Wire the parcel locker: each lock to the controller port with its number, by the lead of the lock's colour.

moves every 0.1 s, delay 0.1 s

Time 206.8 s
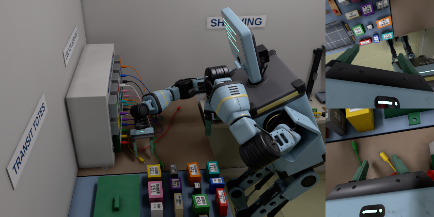C532 R475758553511582443402499479066e526710635 L545680510499600501539500592110e573658445

R501511495
R500506497
hold
hold
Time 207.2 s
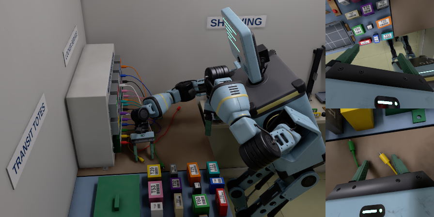C532 R475761551511582443402499479066e526711634 L545680510499600501539500592110e573658445

R500502499500500500460
R500502499500500500460
R499502499500500500460
R499502499500500500460
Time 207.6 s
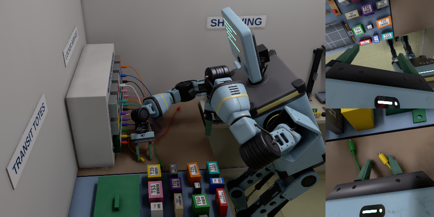C532 R475761551512582444402500479033e526711634 L545680510499600501539500592110e573658445

R499502499500500500467
hold
hold
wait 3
R499491500500504500500
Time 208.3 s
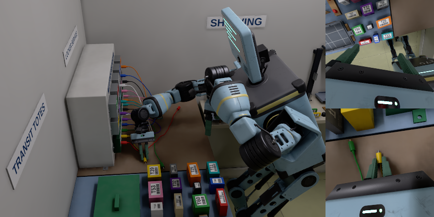C532 R475761551512582444402500479014e526711633 L545680510499600501539500592110e573658445

R499480500500508500500
R499475500500512500500
R500478501500516500500
R500479501500518500500
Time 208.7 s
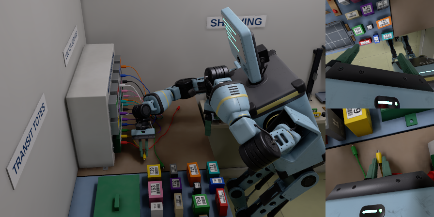C532 R475753551503582443400499494014e525707641 L545680510499600501539500592110e573658445

R501480501499518499500e499486518
R501479502499518499500
R501480503500518499500
R501480503500518500500
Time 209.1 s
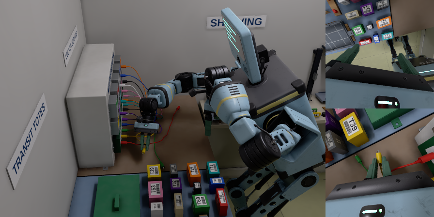C532 R475744552487582443402500521014e525701648 L545680510499600501539500592110e573658445

R502480503500518500500
R501480503500518499500
R501480504500518499500
R501480505500518500500
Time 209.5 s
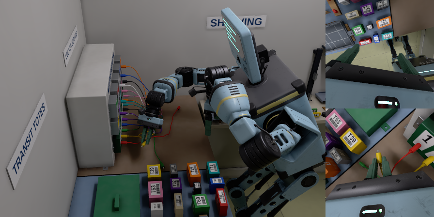C532 R476735553473582449412500547014e525695650 L545680510499600501539500592110e573658445

R501481505500518500500e499483500
R501481504500518499500e499482498
R501480504500518499500
R500480505500518499500
